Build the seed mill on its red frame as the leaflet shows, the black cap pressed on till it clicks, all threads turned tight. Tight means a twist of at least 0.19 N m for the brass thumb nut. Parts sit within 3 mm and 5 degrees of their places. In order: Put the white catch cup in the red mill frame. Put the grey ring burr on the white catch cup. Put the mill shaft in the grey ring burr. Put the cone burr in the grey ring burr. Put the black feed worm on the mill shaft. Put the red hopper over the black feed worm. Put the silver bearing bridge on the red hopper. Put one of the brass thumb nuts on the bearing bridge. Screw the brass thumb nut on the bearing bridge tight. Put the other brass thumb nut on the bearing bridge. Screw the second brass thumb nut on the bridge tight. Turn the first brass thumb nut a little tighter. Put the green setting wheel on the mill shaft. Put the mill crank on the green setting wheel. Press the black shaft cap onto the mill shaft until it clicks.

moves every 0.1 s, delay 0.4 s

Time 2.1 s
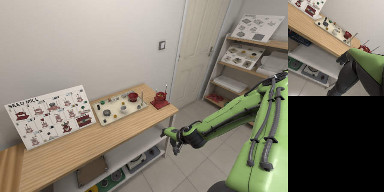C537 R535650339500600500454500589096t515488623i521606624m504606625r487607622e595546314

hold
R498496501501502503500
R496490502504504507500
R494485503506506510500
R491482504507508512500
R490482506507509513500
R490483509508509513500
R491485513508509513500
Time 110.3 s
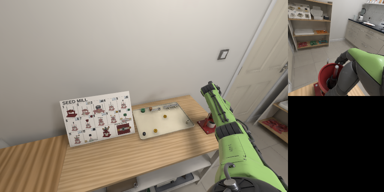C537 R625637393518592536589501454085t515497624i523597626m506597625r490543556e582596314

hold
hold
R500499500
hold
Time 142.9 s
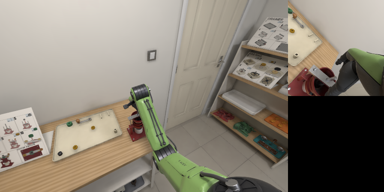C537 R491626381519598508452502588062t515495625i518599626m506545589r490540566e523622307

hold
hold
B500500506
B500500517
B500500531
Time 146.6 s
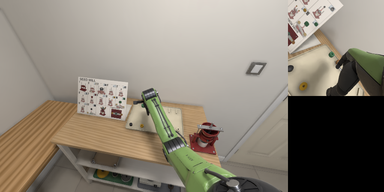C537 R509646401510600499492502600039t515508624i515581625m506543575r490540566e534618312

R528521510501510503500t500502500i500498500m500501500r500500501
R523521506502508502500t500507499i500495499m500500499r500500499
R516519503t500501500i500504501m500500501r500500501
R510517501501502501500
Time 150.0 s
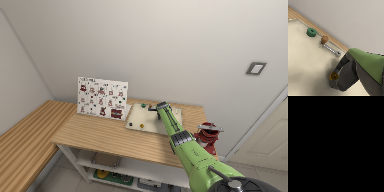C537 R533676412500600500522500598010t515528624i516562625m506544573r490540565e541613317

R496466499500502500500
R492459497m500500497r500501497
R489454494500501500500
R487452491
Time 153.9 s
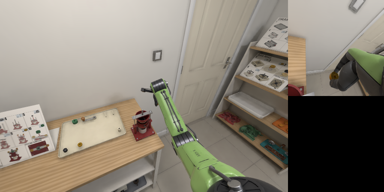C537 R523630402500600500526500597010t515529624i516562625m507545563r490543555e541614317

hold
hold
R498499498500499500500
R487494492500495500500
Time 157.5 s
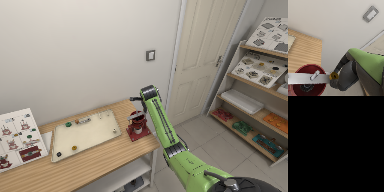C537 R504631388500600499500501600010t515529624i516562625m507545563r490543555e534621309

hold
R500501500500500500500t501504499i501496499m500500501r500500501
Rt500496500i500504500m500500502r500499502
Rt498495500i501505500m500500503r500499503
Rt493497500i506502500
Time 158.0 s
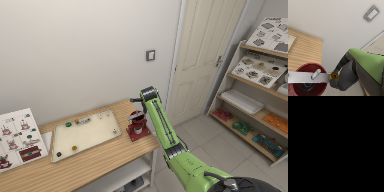C537 R504633388500600500500500600010t515529624i516562625m507545563r490543555e535622308

Rt488502500i512498500m500500503r500500502
Rt486506500i513494500
Rt490508500i509493500r500500502
Rt498509500i502492499m500500501
Rt505510499i496490498
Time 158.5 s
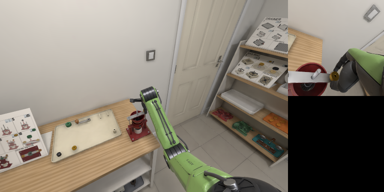C537 R504633388500600500500500600016t511525624i520566626m507545566r490542558e535622308

Rt509510499i494489497m500500501
Rt509506499i495493498
hold
Rt510505499i495494497m500500501
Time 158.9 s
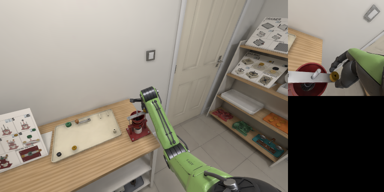C537 R504633388500600500500500600003t500534624i530558625m507545568r490542560e535622308

Rt510505499i494494497r500500501
Rt511506498i493494497
Rt512507498i494493497
Rt511508497i494492497
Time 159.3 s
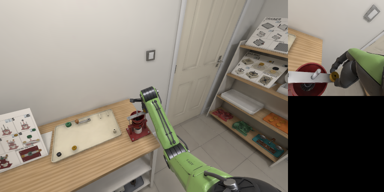C537 R504633388500600500500500600002t503534624i527557626m507545568r490542560e535622308

Rt511510497
Ri497491497
Rt505500500i498501500
Rt503497500i498504500
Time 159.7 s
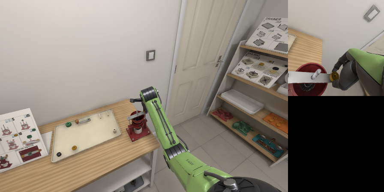C537 R504633388500600500500500600009t509530624i521561626m507545569r490542561e535622308

Rt502496500i499504500
Rt496497500i503503500
Rt489501500i510499500
Rt485505500i514495500
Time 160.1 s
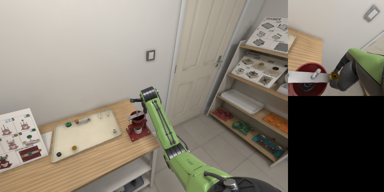C537 R504633388500600500500500600012t515528624i515564626m507545569r490542561e535622308

Rt486508500i513493500
Rt494509499i506492499
Rt503510499i499491498
Rt508511499i494489497
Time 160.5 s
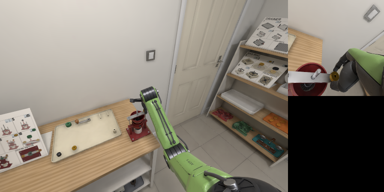C537 R504633388500600500500500600015t509525624i522566626m507545569r490542561e535622308

Rt509507500i494492498
Rt509506500
Rt509506499i495493498
Rt510506498i494494497
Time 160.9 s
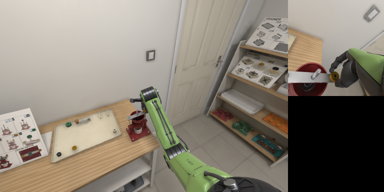C537 R504633388500600500500500600002t501534624i530557625m507545569r490542561e535622308

Rt511506498i493494497
Rt512507498i493493497
Rt512508498i494492497
Rt511510497i495491497
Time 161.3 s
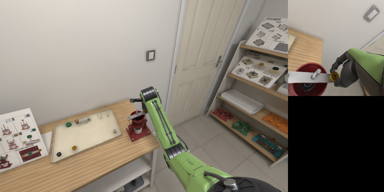C537 R504633388500600500500500600003t503533624i527558626m507545569r490542561e535622308

Rt510511497
Rt506501499i498500499
Rt504498499i499502499
Rt502497499i499504499
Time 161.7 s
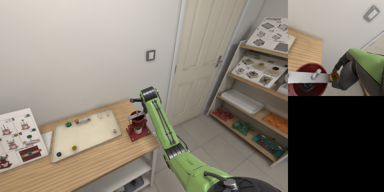C537 R504633388500600500500500600010t510529625i519562626m507545569r490542561e535622308

Rt499497500i501503500
Rt492500500i507500500
Rt486504500i513496500
Rt485507500i514493500
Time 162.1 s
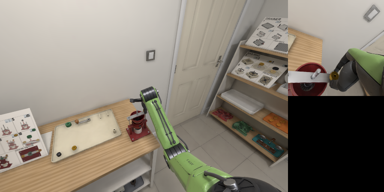C537 R504633388500600500500500600014t516526624i515565625m507545569r490542561e535622308

Rt491508500i509492500
Rt499509500i501492499
Rt506510499i495490498
Rt509510499i494490497
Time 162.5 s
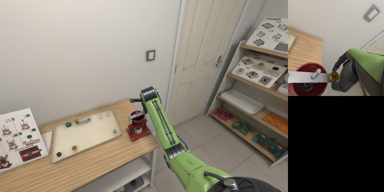C537 R504633388500600500500500600013t506527624i525565625m507545569r490542561e535622308

Rt509506499i495493498
Rt509506500
Rt510506499i495494497
Rt510506498i494494497
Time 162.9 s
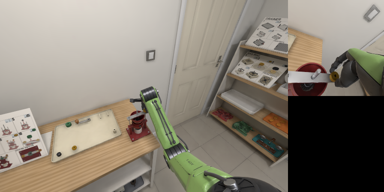C537 R504633388500600500500500600002t501534624i529557625m507545569r490542561e535622308

Rt511507498i493494497
Rt511507497i493493497
Rt511509497i494492497
Rt510510497
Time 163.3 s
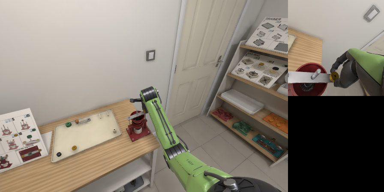C537 R504633388500600500500500600005t504532625i526559626m507545569r490542561e535622308

hold
Rt503499500i498501500
Rt502496500i499504500
Rt501496500i500504500
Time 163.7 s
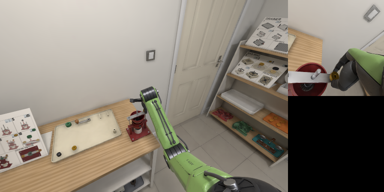C537 R504633388500600500500500600010t512529624i517562626m507545569r490542561e535622308

Rt495498500i505503500
Rt488502500i511499500
Rt484506500i514495500
Rt488508500i511492500
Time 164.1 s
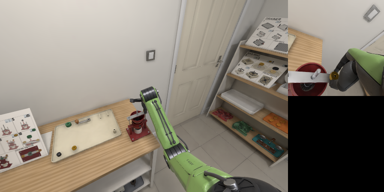C537 R504633388500600500500500600014t516526624i515565626m507545569r490542561e535622308

Rt496508499i504492499
Rt504510499i497490498
Rt508510499i494489498
Rt509506500i495493498
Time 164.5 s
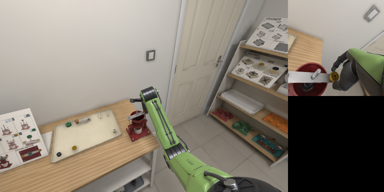C537 R504633388500600500500500600011t503528625i528564626m507545569r490542561e535622308

hold
Rt509505499i495494497
Rt510506498i494494497
Rt511506498i494494497
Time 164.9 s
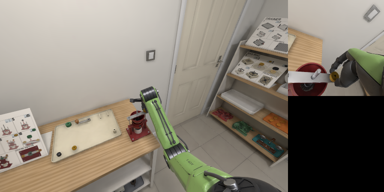C537 R504633388500600500500500600001t502535624i528556626m507545569r490542561e535622308

Rt512507498i494493497
Rt511508498i494492497
Rt511509497i495492497
hold
